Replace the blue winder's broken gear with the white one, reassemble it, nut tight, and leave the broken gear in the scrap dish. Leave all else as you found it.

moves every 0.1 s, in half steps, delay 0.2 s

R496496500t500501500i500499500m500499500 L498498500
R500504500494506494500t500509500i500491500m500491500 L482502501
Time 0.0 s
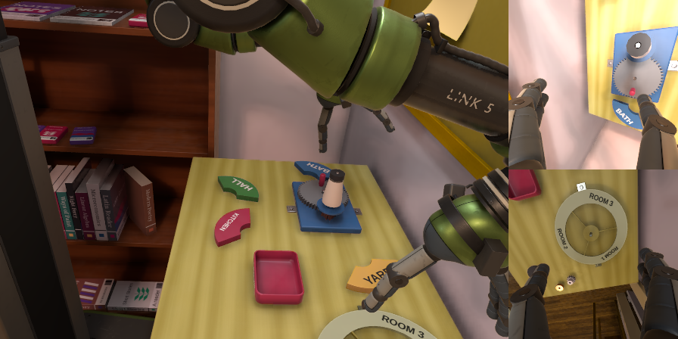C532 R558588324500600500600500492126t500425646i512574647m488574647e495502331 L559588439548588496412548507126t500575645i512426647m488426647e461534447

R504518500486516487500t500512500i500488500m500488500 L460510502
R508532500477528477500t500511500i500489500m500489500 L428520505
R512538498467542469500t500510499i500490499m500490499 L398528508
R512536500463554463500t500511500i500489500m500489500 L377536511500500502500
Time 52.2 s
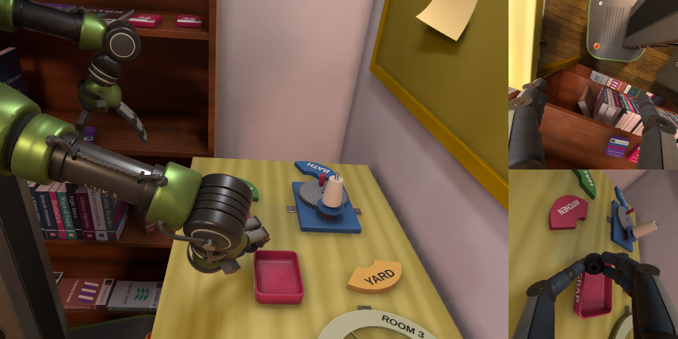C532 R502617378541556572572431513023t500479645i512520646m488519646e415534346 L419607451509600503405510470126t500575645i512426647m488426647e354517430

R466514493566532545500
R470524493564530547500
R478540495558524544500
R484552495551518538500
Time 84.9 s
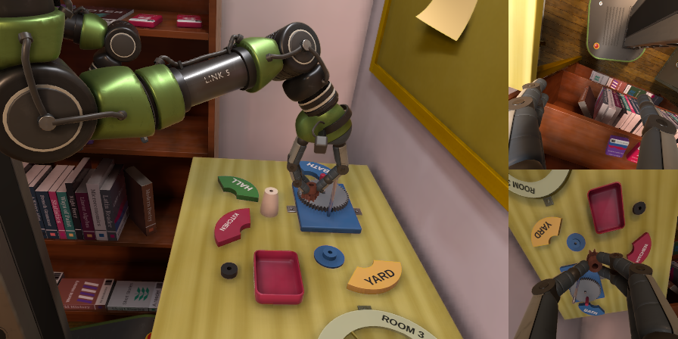C532 R529591390500600500400500508009t500486645i512513647m488513647e444540342 L419607451509600503405510470126t500575645i512426647m488426647e355517430

R457584432
R466594449
R477592465
R487580479
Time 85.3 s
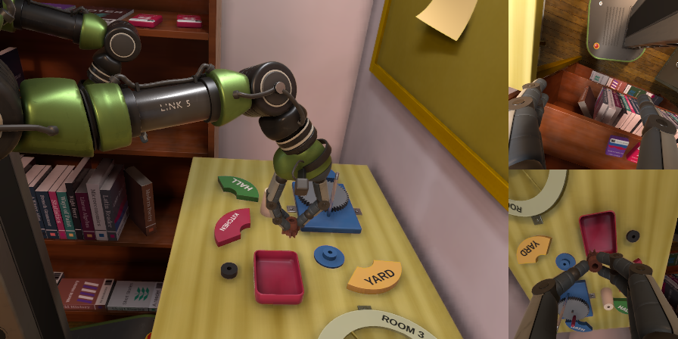C532 R521602377500600500400500502009t500486645i512513647m488513647e430538334 L419607451509600503405510470126t500575645i512426647m488426647e355517430

R492554490
R496530496
hold
hold
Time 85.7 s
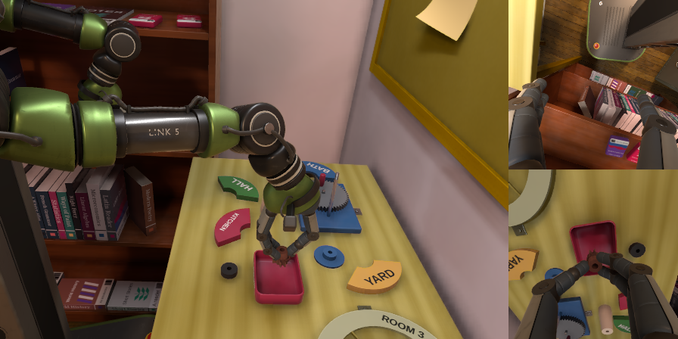C532 R519614374500600500400500501009t500486645i512513647m488513647e428537334 L419607451509600503405510470126t500575645i512426647m488426647e354517430

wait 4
R502500502
hold
hold
hold
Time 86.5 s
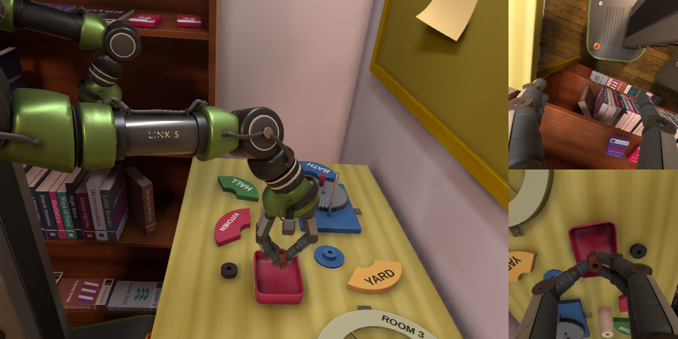C532 R519615374500600500400500502009t500486645i512513647m488513647e428537334 L419607451509600503405510470126t500575645i512426647m488426647e355517430

R498516500
R496534502
R496550502
R498554502t500509497i500490496m500491496
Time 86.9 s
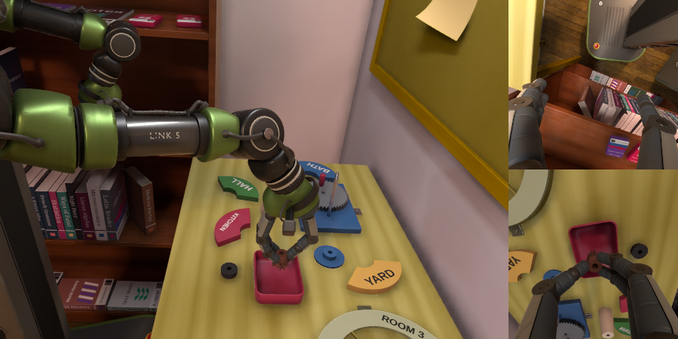C532 R519616374500600500400500502009t500486645i512513647m488513647e428538334 L419607451509600503405510470126t500575645i512426647m488426647e355517430

R498548502
R500536502
R500522500
hold
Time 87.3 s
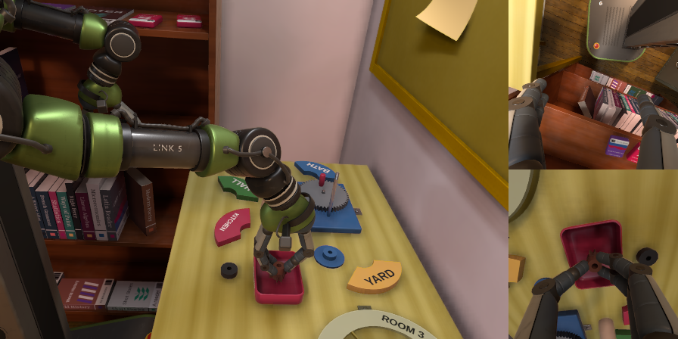C532 R518624375500600500400500502009t500486645i512513647m488512646e430538335 L419607451509600503405510470126t500575645i512426647m488426647e354517430

hold
hold
hold
Rt500505498i500496498m500496498
Rt500501500i500499500m500499500
